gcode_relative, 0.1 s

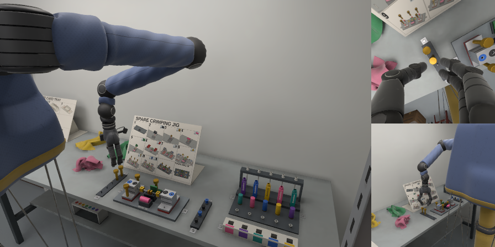R 514 -7 925, 1 0 -100, -55 -83 0, 28, tips 0 -26 176, 15 25 178, -15 25 178. Base. Camera -276 -783 1543, 83 40 -38, 42 -91 -3

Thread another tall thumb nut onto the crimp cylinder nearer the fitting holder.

G91 G1 X-0.6 Y0.8 Z-8.8 A0.0 B0.1 C2.9 S28.5
